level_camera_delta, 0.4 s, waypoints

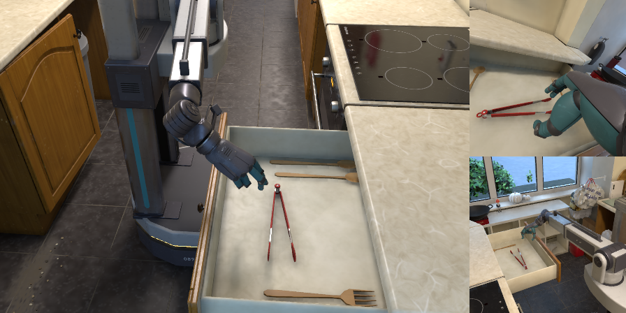R 36 720 799, 31 93 18, 78 -14 -61, 62, tips 15 9 122, 23 87 123, 6 85 123, -8 31 79, -18 33 70. Camera 893, 0 63 78, 100 0 0

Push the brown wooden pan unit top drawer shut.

R415474508512546478491t500504500i500494500m500496500r500500500l500499500
